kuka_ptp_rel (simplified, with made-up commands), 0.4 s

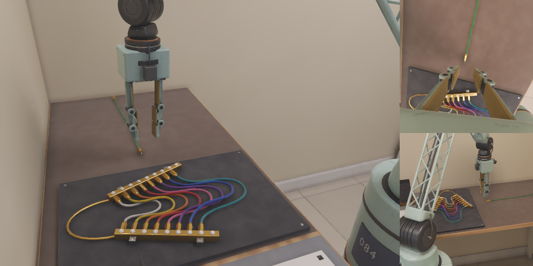R joints 38 32 107 2 39 43, 608 -448 95, 3 0 -100, -99 -12 -3, 46. Torso joints 7. Base. Camera 751 384 547, -31 -82 -48, -94 34 2

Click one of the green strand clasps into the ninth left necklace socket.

PTP_REL {A1 -0.29, A2 1.51, A3 -3.21, A4 -4.30, A5 1.20, A6 6.38}
